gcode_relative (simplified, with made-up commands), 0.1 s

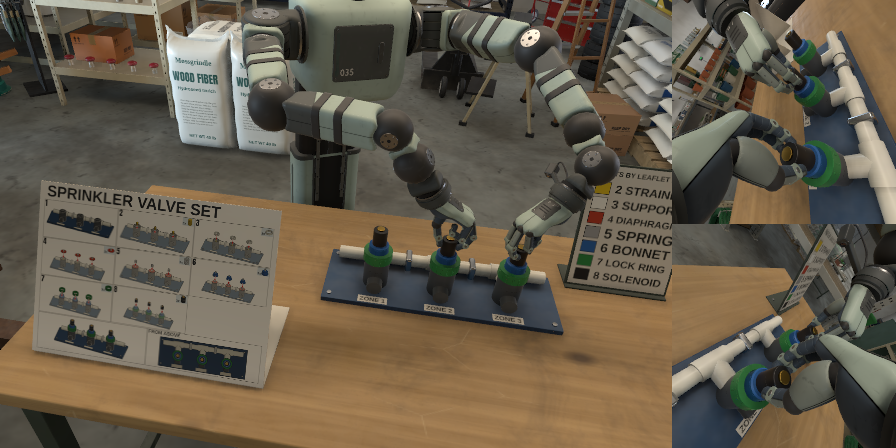R 553 32 138, 0 -1 -100, 36 93 -1, 21, tips 13 22 104, 20 55 106, 4 56 104, -8 36 47. L 619 150 141, 0 -1 -100, -6 100 -1, 20, tips 12 -21 104, 21 -54 105, 5 -53 105, -9 -36 47. Base. Camera 1172 -449 707, -76 30 -58, 33 94 4

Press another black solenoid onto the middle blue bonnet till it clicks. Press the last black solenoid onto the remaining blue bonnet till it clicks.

T1 G91 G1 X0.2 Y0.2 Z1.1 A0.0 B0.0 C0.0 S5.9
T2 G91 G1 X-0.8 Y0.0 Z2.1 A0.0 B0.0 C0.0 S5.5
